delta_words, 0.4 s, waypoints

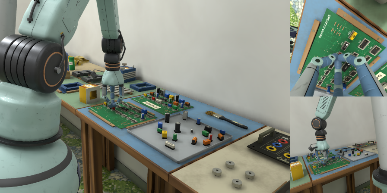R -122 379 1028, 0 100 1, 78 -1 63, 0, tips 0 -9 147, 6 2 143, -6 2 143. Base. Camera 411, 1 31 95, 100 -3 0

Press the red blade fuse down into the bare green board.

R right 6 up 17 near 6 tipnear 1 cw 2 open 17t500491499i511507503m489506503
